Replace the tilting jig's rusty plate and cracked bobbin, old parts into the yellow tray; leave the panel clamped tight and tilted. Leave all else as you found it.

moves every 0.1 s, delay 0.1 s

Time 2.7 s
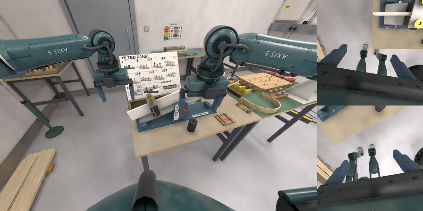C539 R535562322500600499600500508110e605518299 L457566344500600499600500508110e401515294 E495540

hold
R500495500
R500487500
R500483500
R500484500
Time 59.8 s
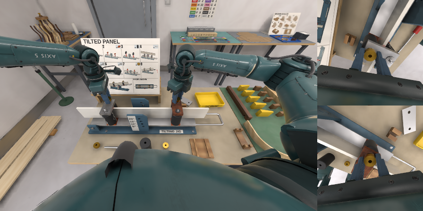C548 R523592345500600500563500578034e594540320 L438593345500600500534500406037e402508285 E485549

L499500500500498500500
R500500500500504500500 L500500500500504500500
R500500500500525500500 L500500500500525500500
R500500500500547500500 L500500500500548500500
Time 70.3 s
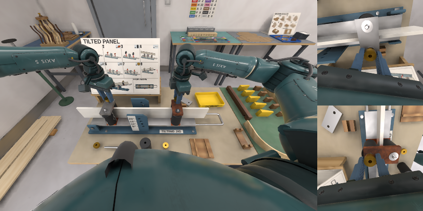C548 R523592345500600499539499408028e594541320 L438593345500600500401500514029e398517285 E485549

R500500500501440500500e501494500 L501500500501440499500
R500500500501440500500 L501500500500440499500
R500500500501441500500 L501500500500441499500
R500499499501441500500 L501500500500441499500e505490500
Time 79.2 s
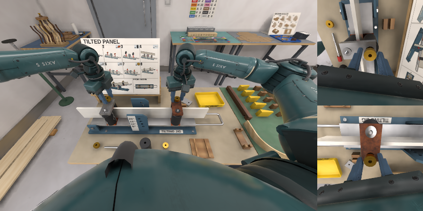C548 R523591345500600500400500498036e594543319 L438592345500600500550500587037e395523284 E485549

R500500500500560500500 L500500500500560501500
R500500500500560501500 L500500500500560501500
R500501500499559501500 L500500500499559501500
R500500500499555500482 L500500500499555500481
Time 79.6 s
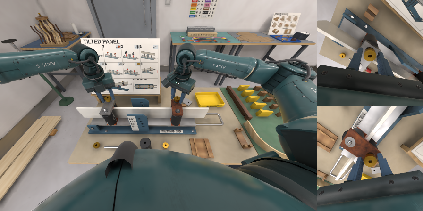C548 R523591345500600500437499577036e594543319 L438592345500600500599500515037e395525284 E485549

R500500500500534500500 L500500500500535500500
R500500500500512500500
R500500500500502500500
R500500500500496500500 L500500500500496500500
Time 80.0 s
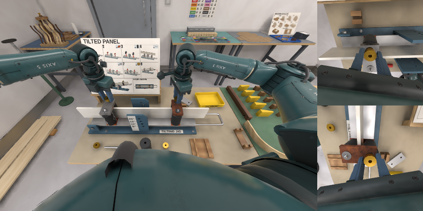C548 R523592345500600500474500596029e593544320 L438592345500600500596500473029e395526284 E485549

R500500500500475500500 L500500500500475500500
R500500500500453500500e501495500 L500500500500453500500e501495500
R500500500500443499500 L500500500500443500500
R500500500501440499500 L500500500500440500500
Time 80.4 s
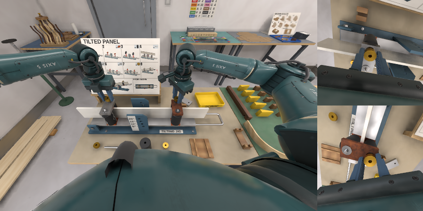C548 R523592345500600500432500574029e593543320 L438592345500600500598500520029e395524284 E485549

R500500500501441500500 L500500500501441499500
R500500500501441500500 L501500500501441499500e501494500
R500500500501440499500 L501500500500440499500
R500500500501440499500 L501500500500440499500
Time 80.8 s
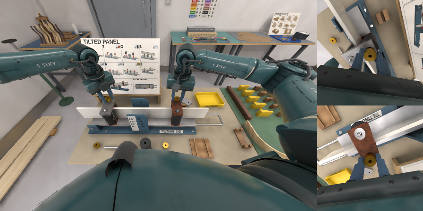C548 R523592345500600500400500494029e594542320 L438592345500600500545500589029e396522285 E485549

R500500500500441499500 L500500500501441499500
R500500500500440499500 L500500500501440499500e501492499
R500500500501440499500 L501500500501440499500
R500500500501441500500e501495500 L501500500500441500500
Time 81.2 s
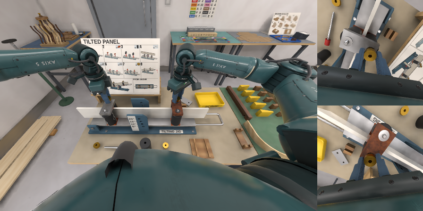C548 R523592345500600499443499418029e593542320 L438592345500600500459500591029e396520285 E485549

R500500500501440500500 L501500500500440500500
R500500500501441500500 L501500500501441500500
R500500500501440500500 L501500500501441500500
R500500500501441500500 L501500500501442499500
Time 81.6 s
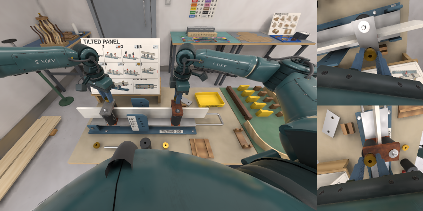C548 R523591345500600499529499404029e594541320 L438592345500600500403500524029e397518285 E485549

R500500500502440500500 L501500500500441499500e504490500
R500500500502441500500 L501500500500440499500
R500500499501440500500 L501500500500440499500
R500500499500441500500 L501500500500441499500
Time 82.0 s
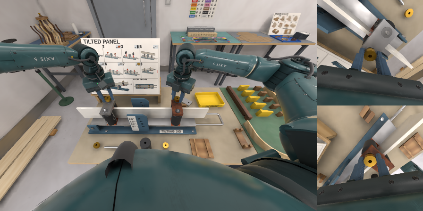C548 R523591345500600500593500463029e594540320 L438592345500600500421500439029e399514285 E485549

R500500499500441500500e501495500 L501500500500441499500
R500500500501441500500 L501500500500441499500
R500500500501440500500 L501500500500440500500
R500500500500445499505 L501500500500445500505
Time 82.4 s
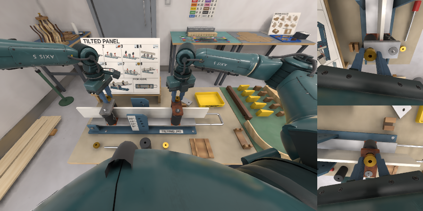C548 R523591345500600500587500549029e594539320 L438592345500600500497500400029e401511285 E485549

R500499500500465499500 L501499500500465499500
R500498500 L501498500
R500498500500498500500 L501497500500498500500
hold
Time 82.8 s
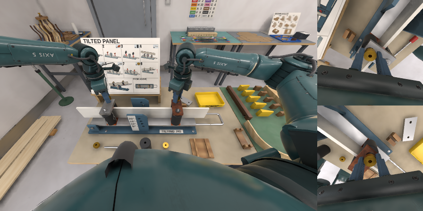C548 R523591345500600500559500580029e594539320 L438591345500600500539499408029e401509285 E485549

R500499500
hold
hold
hold
R501492500 L500489498500503500500
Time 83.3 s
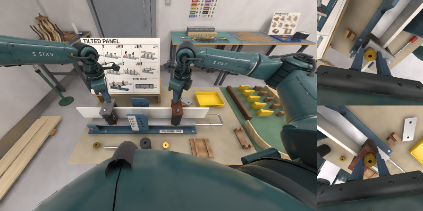C548 R523590345500600500559500580029e594539320 L438591345500600500539500408029e401509285 E485549

R501485501500501500500 L498480495500509500500
R500486507500503500500 L491484487500523500500e487490486
R499491514500506500500 L485494478500538500500
R500499520500509500500 L482501473500548500500
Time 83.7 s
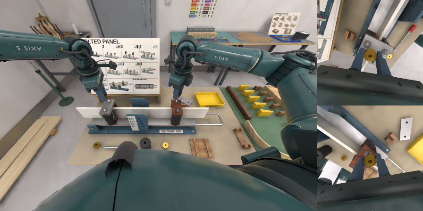C548 R523585348500600500563500578029e592537321 L435586340500600500506500400029e396506279 E485549

R500507525500511500500 L480503471500552500500
R500516528500513500500 L481505471500553501500
R500522530501515500500 L482508471500554501500
R501526529501516500500 L484514475499553500500e480510479
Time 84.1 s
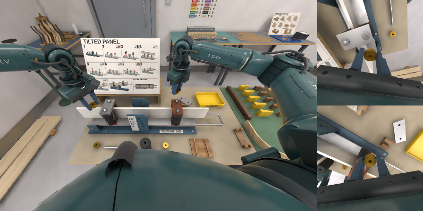C548 R523591360500600500577500564029e588539323 L426588327500600501433500426029e384510268 E485549

R500528527500516500500 L485521477499553500500e484512483
R500528527500516500500 L487526480500553501500e486514486
R500529527501516500500 L487528481500554501500e487517487
R500529527501516500500 L488528482500554501500e489516488
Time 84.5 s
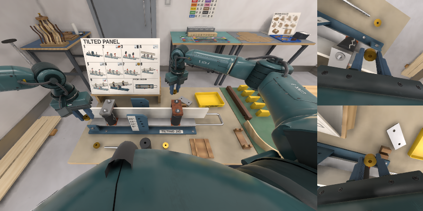C548 R523604372501600499590500543029e581544325 L420598318500600500400500498029e377516262 E485549

R500529527501516500500 L488528482500554500500e490515487
R501528527501516500500 L488528481500554500500e488522484
R500528527500516500500 L488529482500554501500
R499528527500515501500 L488529482500553501500
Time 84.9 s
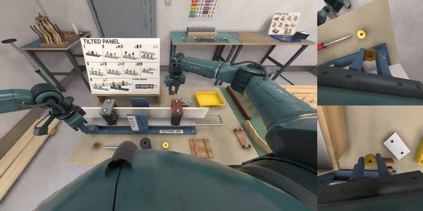C548 R523616383501600499598500520029e571550328 L415611310500600500429500571029e373525256 E485549

R500528526501515500500 L488528482499554500500e492520485
R500526521501512500500 L489528482499554500500
R499524517501509500500 L489530484500552501500
R500521510501506500500 L492531489500540501500
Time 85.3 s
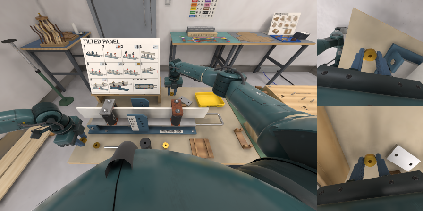C548 R523628393500600499600500502029e557555328 L410623302500600500502500600029e370532250 E485549

R500518504 L495531493500527500500
R500512501 L498523497500514500500e501515501
R500509500500500500511 L499515499500505500511
L500507500
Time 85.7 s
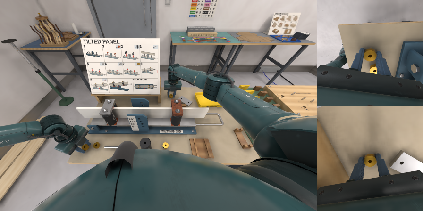C548 R523634394500600500600500499034e552558327 L409634300500600500528500596035e370538251 E485549

hold
hold
R500500500
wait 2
R500487500 L500487500
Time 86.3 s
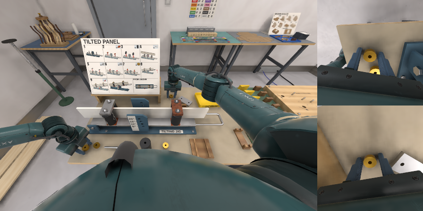C548 R523635394500600500600500499040e551558327 L409635300500600500528500596040e370538251 E485549

R500473498500500500503 L501473501500501500504
R500466491 L505464506500508500500
R500465482500500500505 L510460512500517500510
R500464473 L515457518500524500500
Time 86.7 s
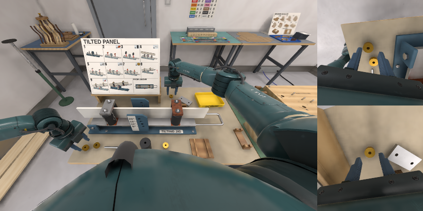C548 R523621390501600500600499499048e564552328 L411620303500600500540500592040e369533249 E485549

R500462466499500500506 L517456522500528501517
R500462463 L518457523500529501500e509479519
R500462463499500501505 L518457523499529500514e511478520
R500462462 L518458523499529500500
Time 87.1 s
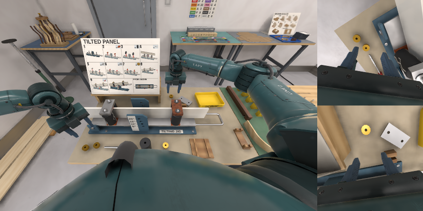C548 R523604374500600500600500500059e580545326 L419601313500600500575500567062e373524257 E485549

R500464460499500500504 L519462524500528500500
R499469456 L520472526500526500500
R499477453 L521485528500524500500
R499485451 L525497532500524500500
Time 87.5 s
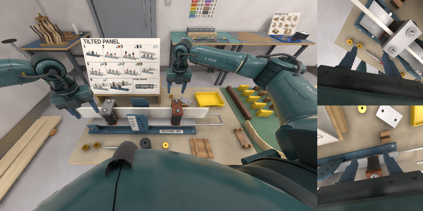C548 R523591356500600501600500500063e590540322 L428588324500600500595500532062e380519267 E485549

R500492451 L527503535500525500503
R500498459 L523504530500521500500
R499501470e507498496 L517504522500515500500
R499501485 L508502511501508500500
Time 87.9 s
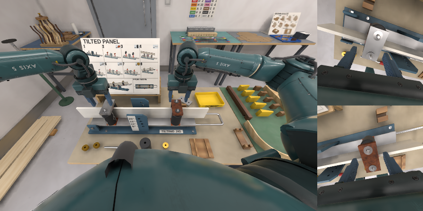C548 R523589338500600500600500500063e595539319 L437590337500600499600500502065e390521280 E485549

R499500495 L502501504501503500500
hold
R500500500500500500500 L500500500
R500502501 L500501500
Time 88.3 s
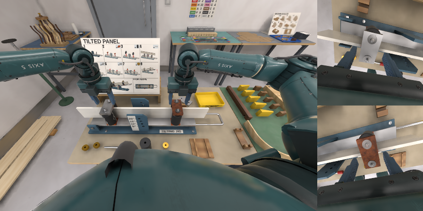C548 R523589337500600500600500499063e595539319 L438590338500600500600500499065e391521280 E485549

R499509500 L499507500e501499501
R498515499 L498515500
R499517499 L499516500
R500515500 L500514500
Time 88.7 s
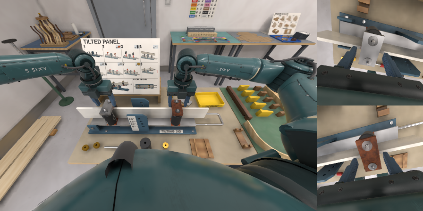C548 R522595337501600500600499499063e595541319 L438595338500600500600500499065e391523281 E485549

R500509500 L501508500
hold
hold
R500499500500500500467 L500500500500500500465
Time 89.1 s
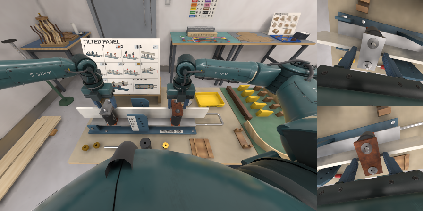C548 R522597337500600500600500499063e595542319 L438597338500600500600500499065e391524281 E485549

hold
hold
hold
hold
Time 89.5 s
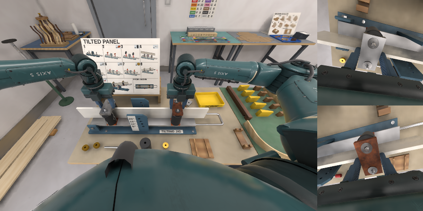C548 R523597337501600500600499499048e595542319 L438597338500600500600500499048e391524281 E485549

hold
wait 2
R500487500 L500490500
R500475501500501500500 L500480500
R503470502501504501500 L499474499
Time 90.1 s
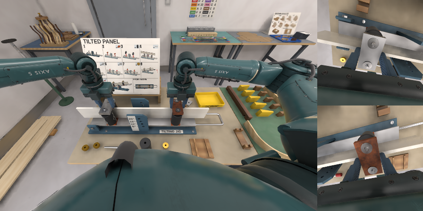C548 R523592337501600500600499499048e595540319 L438593338500600500600500499048e391522280 E485549

R508474505500509500500 L498475497
R518485512500519500500 L493481493
R527496518500530500500 L488490486
R535505523500540500500 L481497479
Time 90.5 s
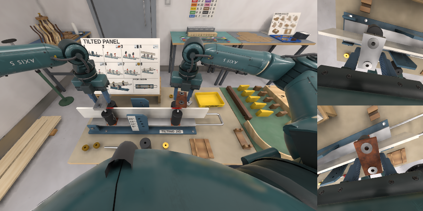C548 R530586342500600500596500471048e600538316 L435585334500600500600500499048e388519276 E485549

R540509526500546500500 L477501475
R542513527500549500500 L474504473
R541516527500549500500 L474506473e480501471
R541520527501549500500 L476512475
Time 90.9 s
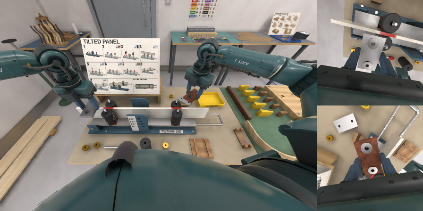C548 R548592354500600499552499415048e608540309 L424587323500600500600500499048e378519264 E485549

R539522525501548500500e510501490 L479519478
R538522525500548500500 L481527480
R538522525500548500500 L482532481
R539523525500549500500 L483534482
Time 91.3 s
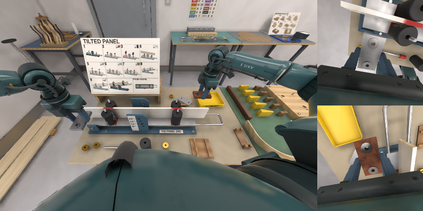C548 R565602365500600499481499402048e611541306 L415598314500600500600500499048e372525255 E485549

R539522525501548500500 L484534483
R539523526501548500500 L483534482
R538523526500548500500 L483534482e494509485
R536522525500548500500 L484533483
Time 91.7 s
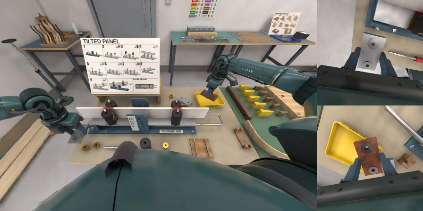C548 R582613376500600499420499440048e609545307 L408613306500600500600500499048e369531248 E485549

R535521524501545500500 L485530485
R528517519501536500500 L488523487
R520511513501526500500 L492515491
R509505507500513500500 L496508496
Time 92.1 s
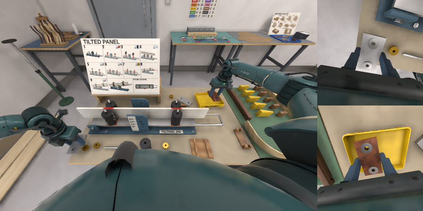C548 R595622384500600500400500492048e603549311 L403624301500600500600500499048e368535244 E485549

R502500503500504500500 L498502499
hold
L500499499
hold
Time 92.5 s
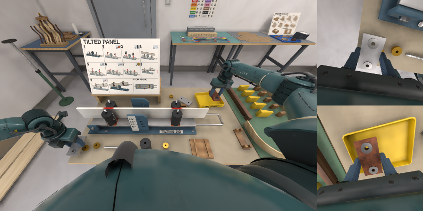C548 R596622385500600500400500496048e602549312 L403625301500600500600500499048e368535243 E485549

hold
R499507500
R499517499
R499522499
R500520500
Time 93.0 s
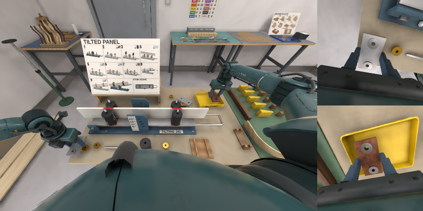C548 R595628384500600500400500496048e600552313 L403625301500600500600500499048e368535243 E485549

R500514500
R500510500
R500504500
hold
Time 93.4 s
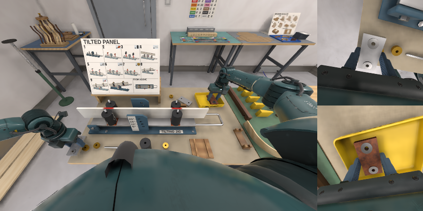C548 R596633385500600500400500496048e598554314 L403625301500600500600500499048e368535244 E485549

hold
hold
R500499500500500500500
hold
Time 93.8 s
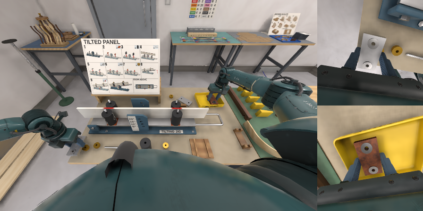C548 R596633385500600500400500496048e599554314 L403625301500600500600500499048e368535244 E485549

hold
hold
R500498500
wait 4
R500500500500500500510
hold
hold
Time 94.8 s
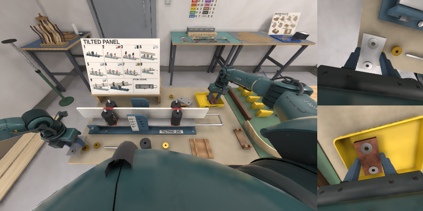C548 R596633385500600500400500496048e598554314 L403625301500600500600500499048e368535244 E485549

hold
hold
hold
hold
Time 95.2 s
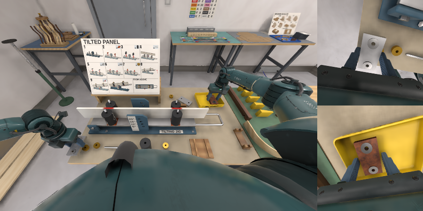C548 R596633385500600500400500496058e598554314 L403625301500600500600500499048e368535244 E485549

hold
R500495499
R500486499
R497480500500499500500
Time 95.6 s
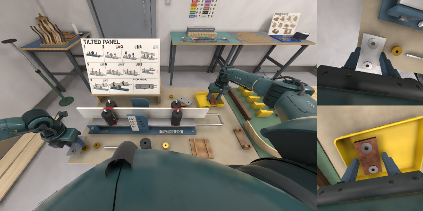C548 R596630385500600500400500496058e600553313 L403625301500600500600500499048e368535243 E485549

R492479499500496500500
R483485499500492500500
R472494499500487500500
R461501498500482500503
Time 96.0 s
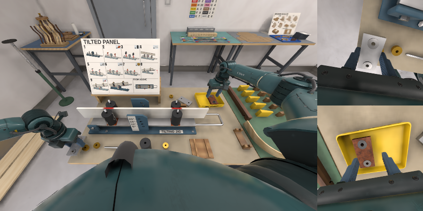C548 R588624384500600500401500484058e601550313 L403625301500600500600500499048e368535244 E485549

R453503498500478500500
R450503498500477500500
R450503498500477500500
R450503498500477501500
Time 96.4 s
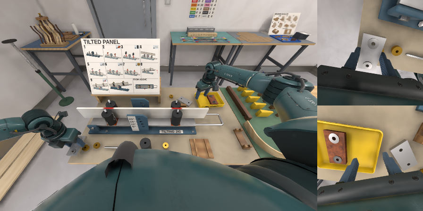C548 R567625383500600500412500452061e596552316 L403625301500600500600500499048e368535244 E485549

R451503498500477500500
R457503497500480500503
R468503498500485500500
R481502499500491500500
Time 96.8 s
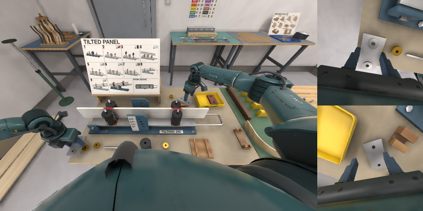C548 R549626383500600500431500428064e587553321 L403625301500600500600500499048e368535244 E485549

hold
R499500500
hold
hold
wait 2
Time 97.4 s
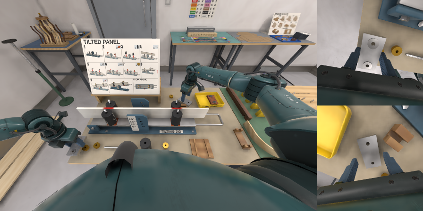C548 R547626383500600500433500426064e586554321 L403625301500600500600500499048e368535244 E485549

R500508499
R500515498
R500517499
R500514500
